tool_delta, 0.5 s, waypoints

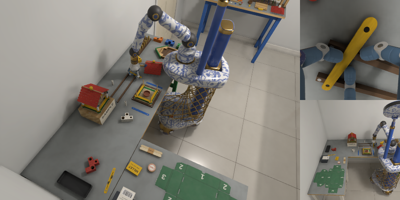R -95 1173 1141, 0 100 -1, -51 -1 -86, 27, tips 0 -20 131, 21 12 133, -17 10 132. Base. Camera 1183, 2 80 60, 100 -3 0

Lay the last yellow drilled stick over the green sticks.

R500501501500500500496t500498501i500501500m507496500 B500500500
